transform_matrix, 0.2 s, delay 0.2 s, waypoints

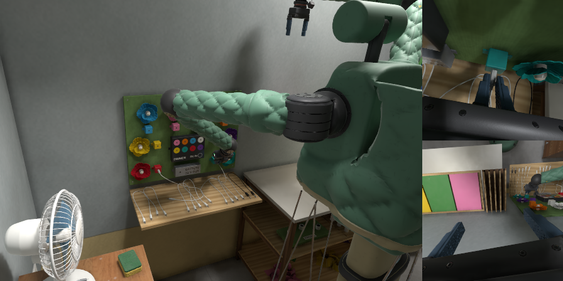R 660 -339 883, 0 0 -100, 0 100 0, 110. L 823 -8 134, 61 -11 -78, -17 -99 0, 12. Base. Camera -402 910 906, 76 -53 -38, -56 -83 5
right matrix: -1.000 0.001 -0.002 0.660 0.001 1.000 0.001 -0.339 0.002 0.001 -1.000 0.883; gripper: 0.110
left matrix: 0.773 -0.172 0.611 0.823 -0.134 -0.985 -0.108 -0.008 0.620 0.002 -0.785 0.134; gripper: 0.012
base: 0.000 0.000 0.000

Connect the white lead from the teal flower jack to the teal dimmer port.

right matrix: -1.000 0.001 -0.001 0.659 0.001 1.000 0.001 -0.339 0.001 0.001 -1.000 0.882
left matrix: 0.774 -0.167 0.611 0.818 -0.135 -0.986 -0.098 -0.007 0.618 -0.006 -0.786 0.136; gripper: 0.022
base: 0.000 -0.001 0.000
